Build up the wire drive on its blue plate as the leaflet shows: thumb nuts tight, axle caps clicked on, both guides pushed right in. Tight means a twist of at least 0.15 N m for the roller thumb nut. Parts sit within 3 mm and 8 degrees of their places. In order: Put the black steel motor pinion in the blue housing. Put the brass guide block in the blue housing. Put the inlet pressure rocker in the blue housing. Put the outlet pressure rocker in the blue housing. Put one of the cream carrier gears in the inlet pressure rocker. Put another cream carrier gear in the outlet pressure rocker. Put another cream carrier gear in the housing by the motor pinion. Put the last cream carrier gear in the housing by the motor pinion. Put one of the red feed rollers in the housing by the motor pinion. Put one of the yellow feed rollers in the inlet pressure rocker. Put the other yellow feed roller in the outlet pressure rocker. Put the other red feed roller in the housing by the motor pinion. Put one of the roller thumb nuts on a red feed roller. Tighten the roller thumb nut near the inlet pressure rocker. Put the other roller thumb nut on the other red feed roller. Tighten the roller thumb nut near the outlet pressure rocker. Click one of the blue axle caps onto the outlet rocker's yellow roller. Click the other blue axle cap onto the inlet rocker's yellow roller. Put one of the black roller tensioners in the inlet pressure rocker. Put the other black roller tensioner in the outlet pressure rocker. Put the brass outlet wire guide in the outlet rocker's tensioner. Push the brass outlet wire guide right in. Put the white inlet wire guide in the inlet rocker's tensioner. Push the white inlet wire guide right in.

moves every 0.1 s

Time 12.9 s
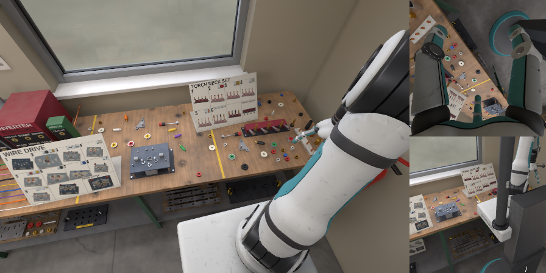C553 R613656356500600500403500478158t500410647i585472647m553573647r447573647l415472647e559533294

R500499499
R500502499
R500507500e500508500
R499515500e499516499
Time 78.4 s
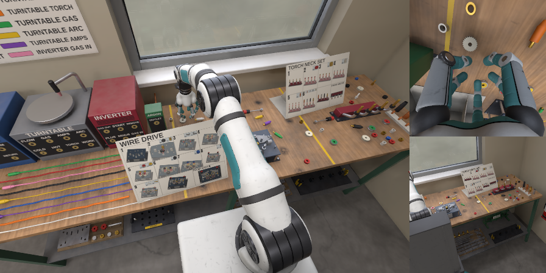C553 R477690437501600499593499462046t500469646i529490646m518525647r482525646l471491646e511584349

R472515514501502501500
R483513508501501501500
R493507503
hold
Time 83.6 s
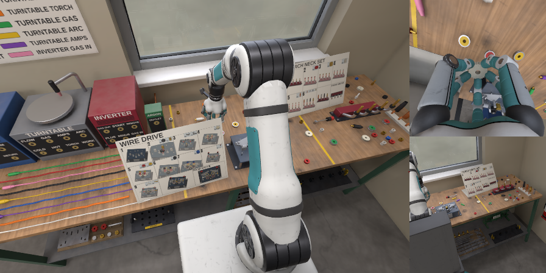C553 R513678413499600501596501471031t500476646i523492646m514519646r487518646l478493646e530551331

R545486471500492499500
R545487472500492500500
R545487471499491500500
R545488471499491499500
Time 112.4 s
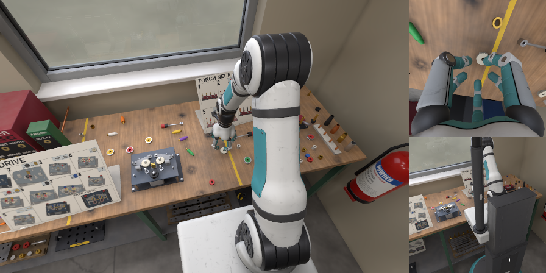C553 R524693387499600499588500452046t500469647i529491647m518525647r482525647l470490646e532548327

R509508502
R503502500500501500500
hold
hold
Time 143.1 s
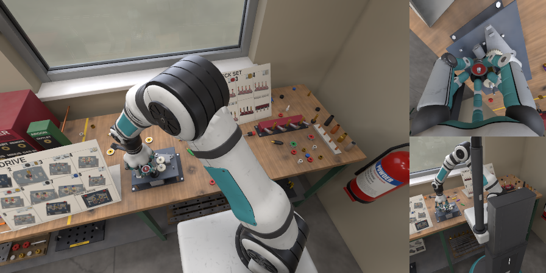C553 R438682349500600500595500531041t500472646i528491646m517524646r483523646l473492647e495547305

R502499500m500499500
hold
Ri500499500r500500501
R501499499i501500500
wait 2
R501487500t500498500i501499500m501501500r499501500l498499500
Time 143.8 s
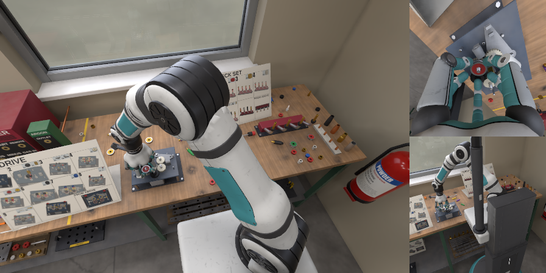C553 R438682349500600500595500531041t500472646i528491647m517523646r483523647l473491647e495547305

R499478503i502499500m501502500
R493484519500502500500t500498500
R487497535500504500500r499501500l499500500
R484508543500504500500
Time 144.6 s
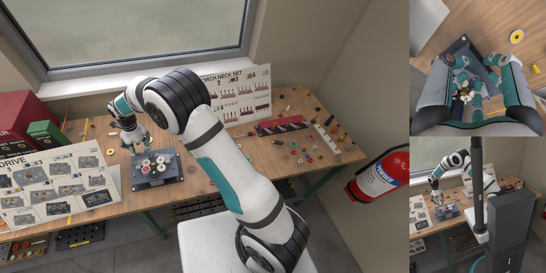C553 R427683377500600500598500522046t500469646i530490647m518525646r482525647l471490647e488562320

R484516542501504500500
R486515538501503501500
R489512531500503501500
R494506517
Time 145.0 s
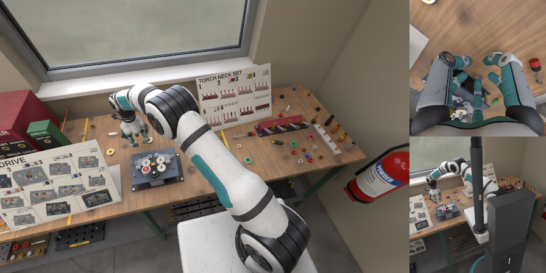C553 R420690394500600499599500517046t500469646i530490647m518525646r482525647l471490647e484580329

hold
hold
hold
B500501500
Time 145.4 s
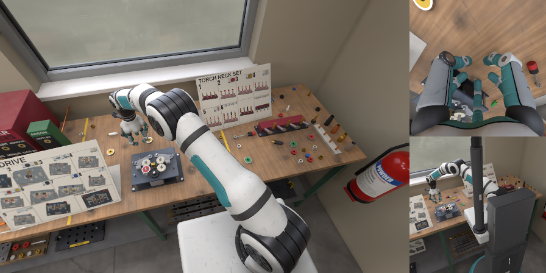C553 R420691395500600500599500516046t500469646i530490647m518525646r482525647l471490647e483581330

B500507500
B500518500
B499530500
B499540500
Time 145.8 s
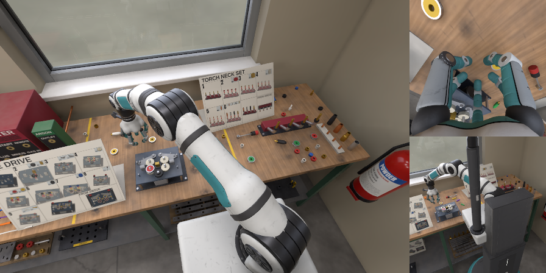C553 R419691395500600499599500516046t500469646i530490647m518525646r482525647l471490647e482582330

B499547499
B498550499
B498549500
B499544500
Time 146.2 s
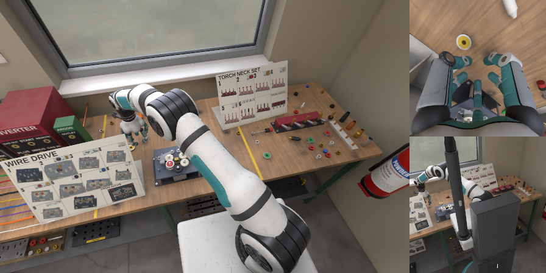C553 R420691395500600500599500516046t500469646i530490647m518525646r482525647l471490647e484581330

B499536500
B499526500
B500513500
hold
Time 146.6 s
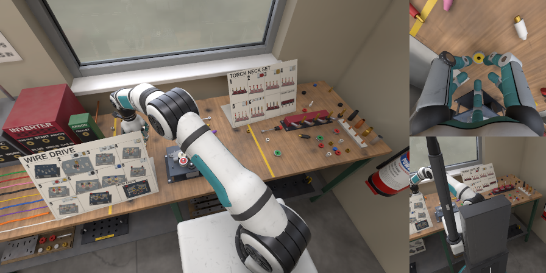C553 R421691396500600500599500516046t500469646i530490647m518525646r482525647l471490647e485581331

hold
hold
hold
hold
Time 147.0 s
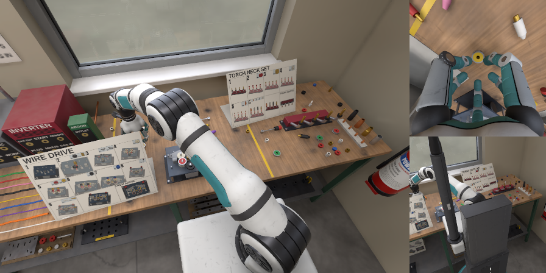C553 R420691395500600500599500516046t500469646i530490647m518525646r482525647l471490647e483581330

hold
hold
R502499499500501500500
R501502500500507500500
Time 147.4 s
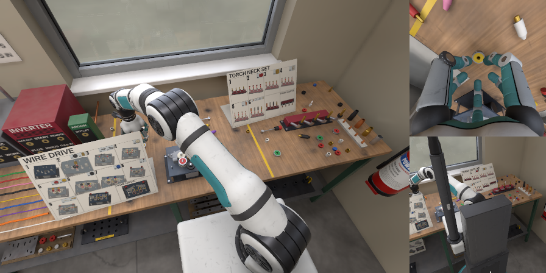C553 R420691395500600500599500516046t500469646i530490647m518525646r482525647l471490647e483581330

R501506501500513500500
R501508501500516500500
R501507500501516500500
R501504499501510500500
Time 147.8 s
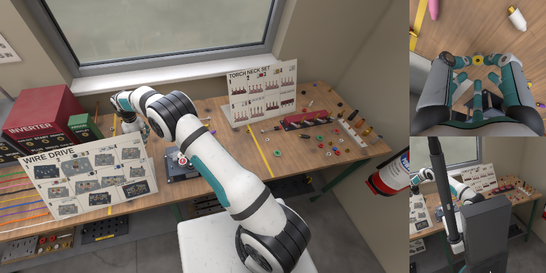C553 R420694396500600500600500493046t500469646i530490647m518525646r482525647l471491647e483584331

R501500499
hold
hold
R501506500500502501500
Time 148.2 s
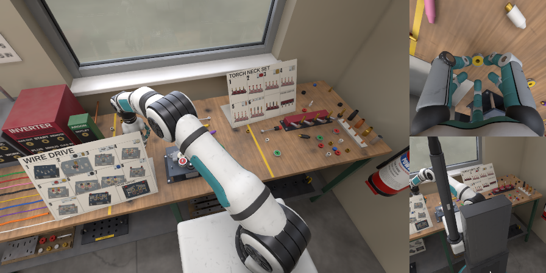C553 R420695396500600500600500491046t500469646i530490647m518525646r482525647l471491647e483584331

R501515500500505501500
R502520499500507500500
R502521499500506500500
R501518499500504500500
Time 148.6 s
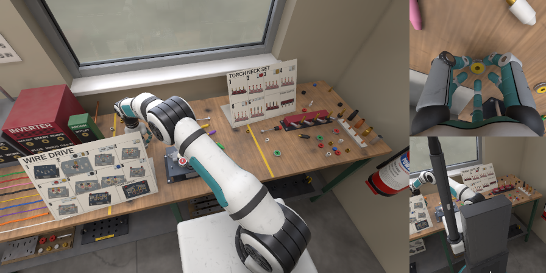C553 R420704396500600500598500481046t500469646i530490647m518525646r482525647l471491647e481589332

R501514499
R501506499
hold
hold
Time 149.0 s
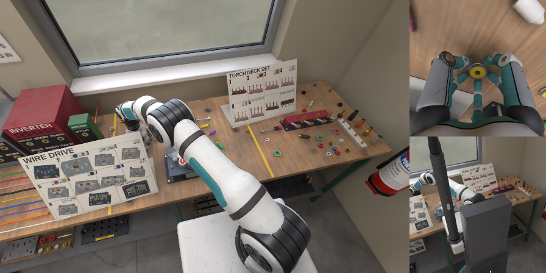C553 R420707396500600500598500480046t500469646i530490647m518525646r482525647l471491647e481592333

R501499499t500501500i498501500m500499500r501498500l502501500
Rt500504500i495502500m498496500r503495500l505502500
Rt500504500i495502500
Rt500504500i494502500m497496500r504495500l505501500
Rt500504500i494502500m497496500r504495500l505501500
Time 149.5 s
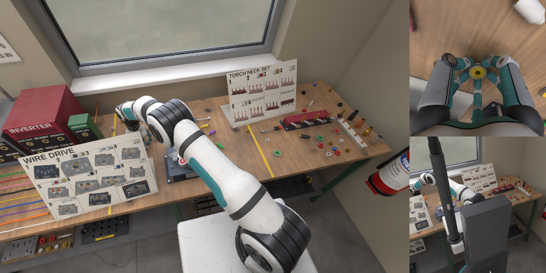C553 R420707396500600500598500481037t500473646i525492647m516522646r485521647l475492647e481592333

Rt500504500i494502499m497496500r501499499l505502499
Rt500504500i499500499m497496500l501500499
Rt500502499i493502497m497497498r505494497l506502497
Rt500507496i486504493m494491494r509487493l513504494
Rt500511494i480506490m490486491r513482490l519506491
Rt500512494i480507489m490485491l519507490
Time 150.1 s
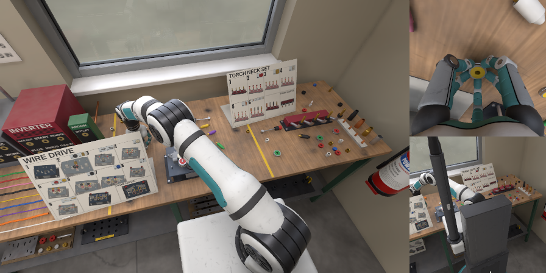C553 R420707396500600500598500481030t500477646i523492647m514519646r487519647l478492646e481592333

Rm490486491
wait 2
R501485500
R502470500
R507457500500499501500
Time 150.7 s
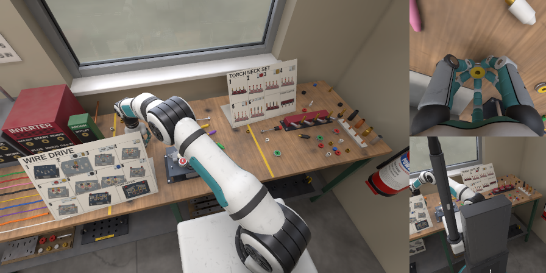C553 R420701396500600500598500481030t500477646i523492647m514519646r487519647l478492646e482588332

R514451500
R526453500500498500500
R538461498500497499500
R544470491500497499500
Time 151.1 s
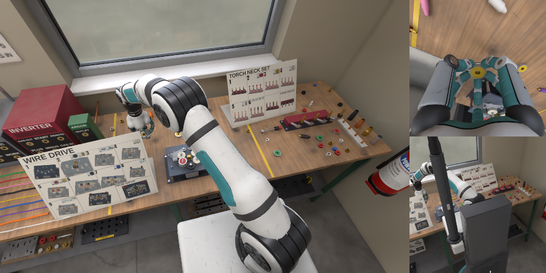C553 R430682396499600500599501484030t500477646i523492647m514519646r487519647l478492646e490570328

R546475482500497500500
R546479475500497500500
R546482471499497499500
R545485470499497499500
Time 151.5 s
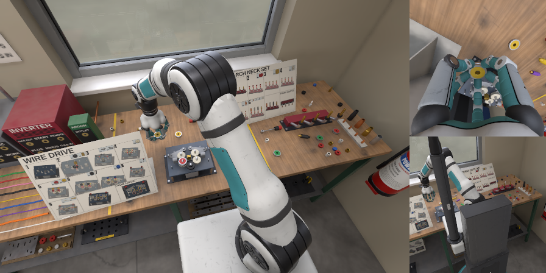C553 R447674388499600501599501488030t500477646i523492647m514519646r487519647l478492646e502552320

R545487470
R545490469500498500500r510483490
R542494470500497499500
R532502476499497499500
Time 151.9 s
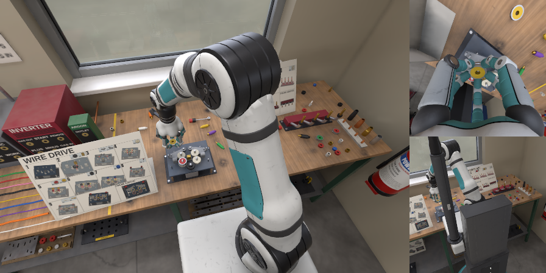C553 R469669373499600501600501492030t500477646i523493647m514519646r486518647l478492646e513540309

R521508485
R510507493
hold
hold
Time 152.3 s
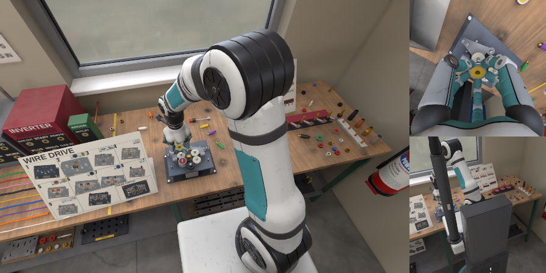C553 R474672369500600500600500493030t500477646i523493647m514519646r486518647l478492646e516539308

hold
R502506499
R503513500
R502515500
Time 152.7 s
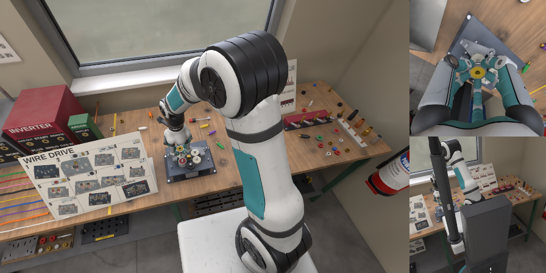C553 R474676369500600500600500493030t500477646i523493647m514519646r486518647l478492646e514540309

R502513499t500512494l518508490
R502507499501500500500
hold
R501499499
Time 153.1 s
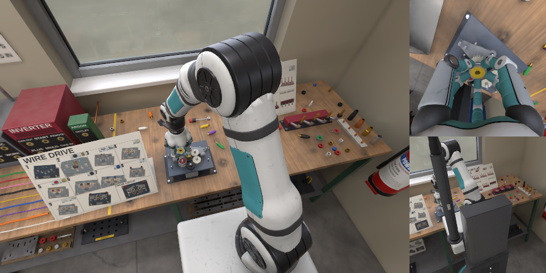C553 R475679369500600500600500493030t500477646i523493647m514519646r486518647l478492646e513541311

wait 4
R501499499
R501500499
hold
R501501499
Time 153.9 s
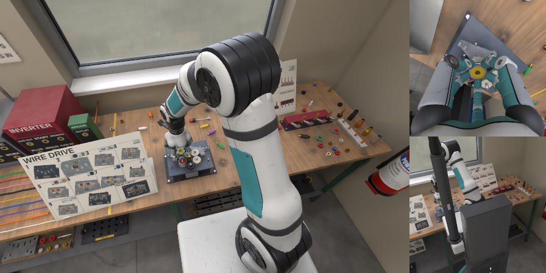C553 R474679369500600500600500493030t500477646i523493647m514519646r486518647l478492646e513541311

R501502499
R501503499
R501503500
R501503500
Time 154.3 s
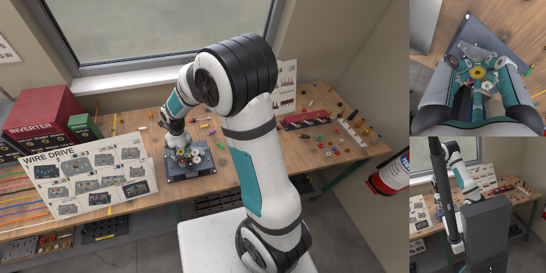C553 R474681369500600500600500493030t500477646i523493647m514519646r486518647l478492646e512542312

R501502499
R501502499t500506497i490504496m495492496r505491496l509505496
Rt500499500i499500500m500499500r500499500l501500500
Ri501500500m500501500r500501500l499500500
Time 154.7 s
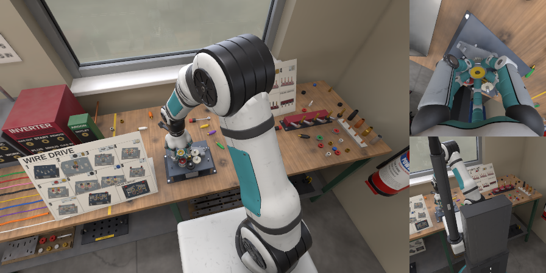C553 R474682369500600500600500493032t500476646i523492647m514519646r486519647l477492647e512543313

hold
Rt500500499i500500499m500500499r500500499l500500499
Rt500499499i501500499m501500499r499500499l499500499
Rt500497499i503499499m502502499r498502499l497499499
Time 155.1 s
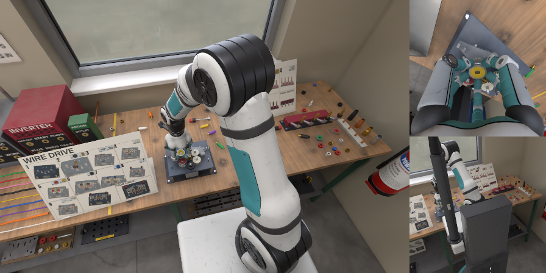C553 R474682369500600500600500493035t500475646i525492647m515521646r485521647l476492647e512543313

Rt500497501
Rt500498501i503499500m501502500r498503500l497499500
Rm501501501
Rm501501501
hold
Rl499500501
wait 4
R501500499
hold
hold
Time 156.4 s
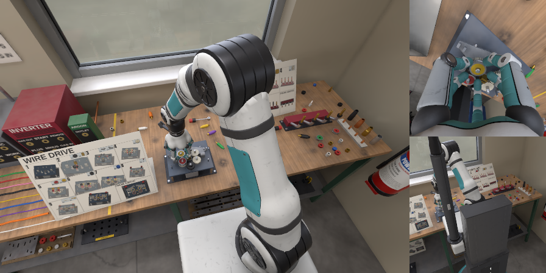C553 R474682369500600500600500493041t500472646i528491647m517523646r482524647l473491647e512543313

hold
R501489503500501501500t500498500i501499500m501502500r499502500l497498500
R500480509500502501500l496498500
R497487524500504500500l498499500
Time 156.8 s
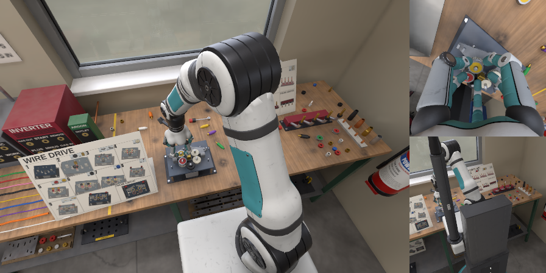C553 R474678371499600500600501492044t500470646i529490647m518524646r482525647l471490647e513542312

R493501540500505500500t500499500i501500500
R491510548500506500500
R491513548500507500500
R492515546500507500500
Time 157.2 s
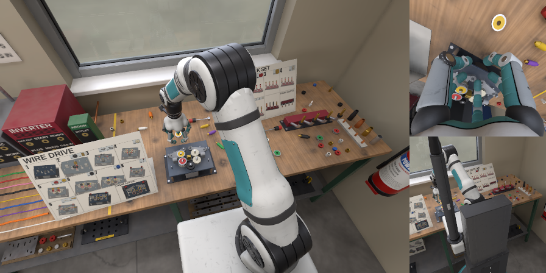C553 R470682393500600499598500481046t500469646i529490647m518525646r482525647l470490647e509552324

R492517545501506500500
R493519544501506500500
R493520540501506500500
R495519529501505501500
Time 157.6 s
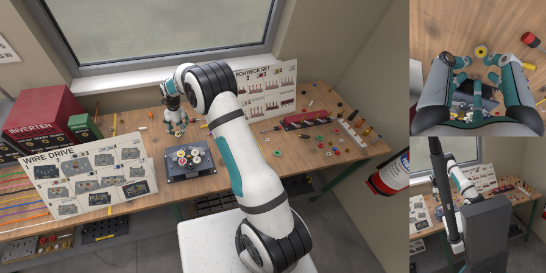C553 R466691411500600499596499472046t500469646i529490647m518525646r482525647l470490647e505568337

R498516517501503501500
R500509507
R500502501501501500500
hold
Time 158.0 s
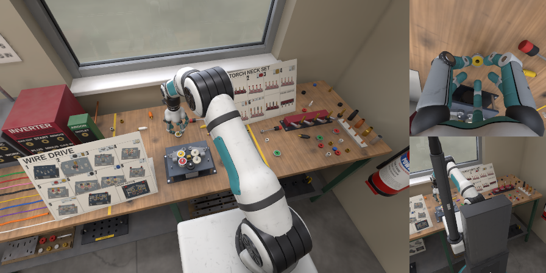C553 R466695415500600500595500470046t500469646i529490647m518525646r482525647l470490647e504574340

hold
R501507499500505500500
R501515499500511500500
R501519499500513501500
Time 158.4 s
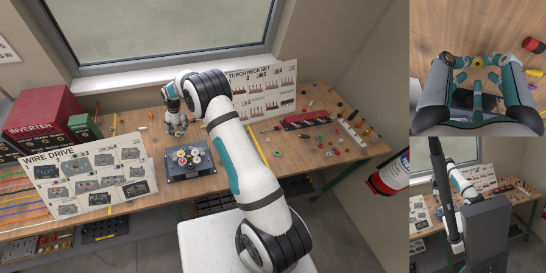C553 R466699415500600500593500462046t500469646i529490647m518525646r482525647l470490647e504576341

R501520499501512501500
R501518499501508500500
R500513499
R501506499
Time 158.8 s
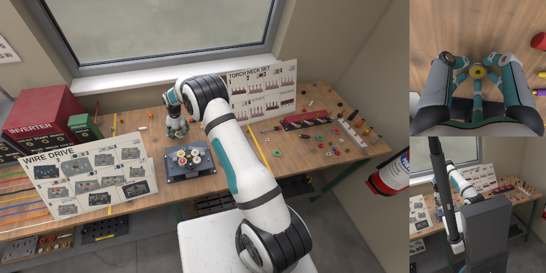C553 R465707415500600500587500451046t500469646i529490647m518525646r482525647l470490647e503580343

hold
hold
R501499499t500501500i498501500m499499500r501498500l502501500
Rt500504500i495502500m497496500r503496500l505502500
Rr503496500l505502500
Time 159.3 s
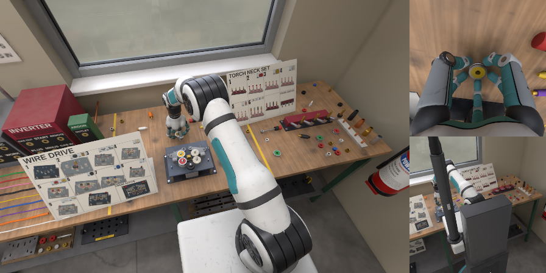C553 R465707415500600500587500451043t500471646i528491647m517524646r482524647l472491647e502580343

Rt500504500i495501500m497496500r503496500l505502500
Rt500504500i495501500m497496500r503496500l505502500
Rt500504500i495502500m497496500r503496500l505502500
Rt500504501i499500500m500500499r504495500l501500500
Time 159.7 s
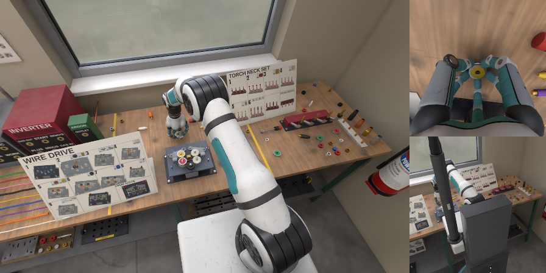C553 R465707415500600500587500451033t500476647i523492648m515521647r486520648l476492648e502580343

Rt500502499i495502498m497496498r503496498l506502498
Rt500507496i488504494m493490494r507490494l513504494
Rt500511493i481506489m489484490r511485489l519506489
Rt500512493m489484490r511485489
Rt500512494i482507490m489485491r511485490
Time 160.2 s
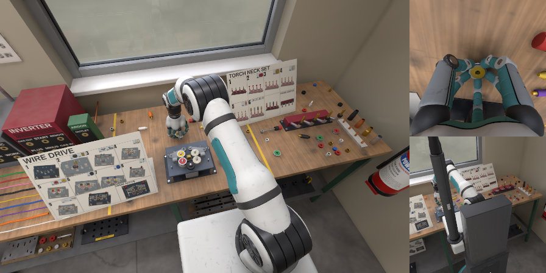C553 R465707415500600500587500451030t500477646i522492646m514519646r487518646l478493646e502581343

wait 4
R501498500
hold
hold
hold
R501486499m490485492r510485491l518504491
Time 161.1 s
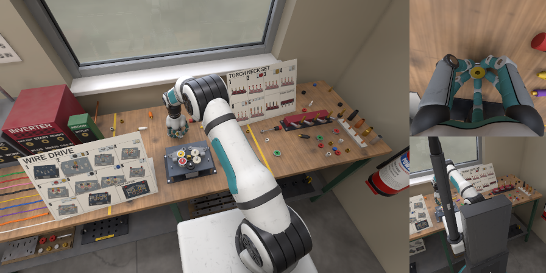C553 R465707415500600500587500451030t500477646i522492646m514519646r487518646l478493646e502581343

R502472498
R505462492500498500500
R510459484500495500500
R516461474500493500500
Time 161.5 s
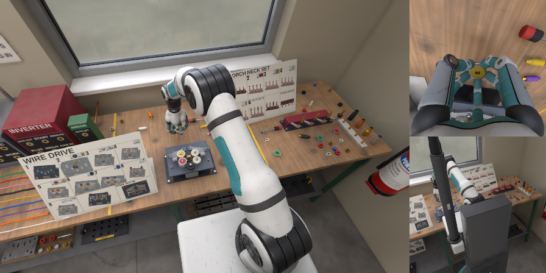C553 R467693411500600501589501455030t500476646i522492646m514519646r486518646l478493646e505569338

R521466465499492500500
R524471461499491500500
R524473461499491500500
R524475460499491500500
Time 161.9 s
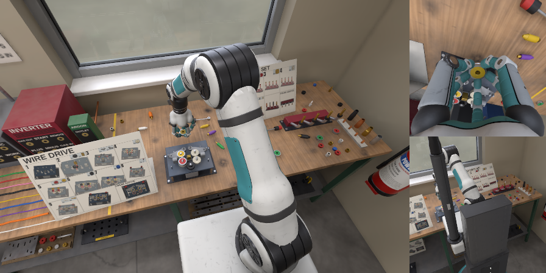C553 R475681397499600501594501465030t500476646i522492646m514519646r486518646l478493646e513551325

R525476459500491499500
R525479459500491499500
R524483461499492500500
R519493470499493500500
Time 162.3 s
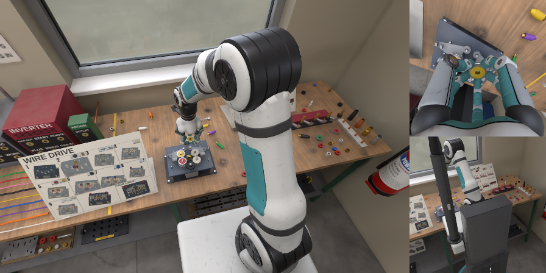C553 R486671380500600501598501478030t500476646i522492646m514519646r486518646l478493646e520539310

R513502480499495500500
R507504490
hold
R501499499i482508490m491484491r511486491
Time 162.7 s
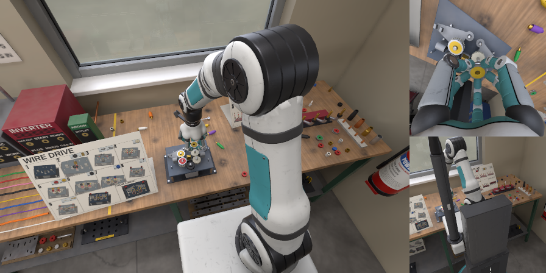C553 R490672372499600500599501484030t500476646i522492646m514519646r486518646l478493646e522537307

hold
R501500499
R502506499500499499500
R502513500
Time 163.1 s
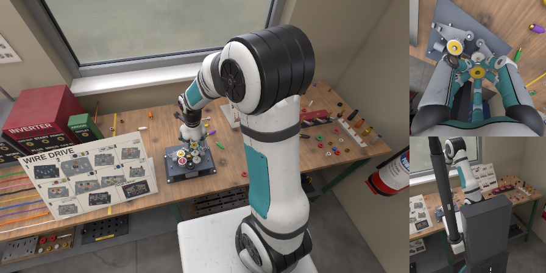C553 R490673372500600500599500485030t500476646i522492646m514519646r487518646l478493646e521537308

R501515500
R501513500
R501507499
hold
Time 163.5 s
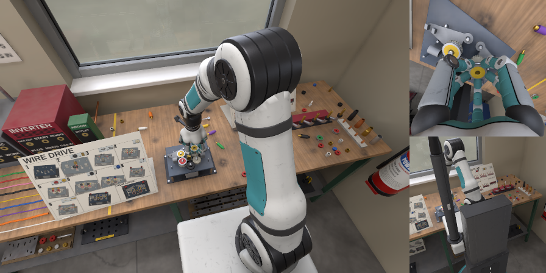C553 R490679372500600500599499485030t500476646i522492646m514519646r487518646l478493646e520540312

hold
R502499499
hold
R501500499
R501500499500500501500
R501500499r510486491l518503491
